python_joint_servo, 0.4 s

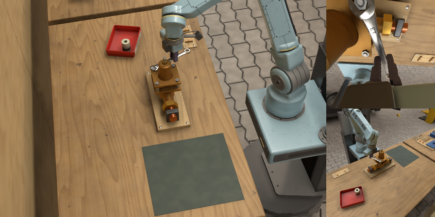R joints 64 21 61 108 -42 74 -33, 471 -122 153, 1 -1 -100, 31 -95 1, 13. Torso joints 427. Base. Camera 692 1210 1480, -8 -64 -77, -98 18 -5
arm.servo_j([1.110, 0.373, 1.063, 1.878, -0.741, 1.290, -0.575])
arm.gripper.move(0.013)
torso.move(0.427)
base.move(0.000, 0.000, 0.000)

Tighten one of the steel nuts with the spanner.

arm.servo_j([1.119, 0.390, 1.073, 1.867, -0.750, 1.314, -0.655])
arm.gripper.move(0.000)
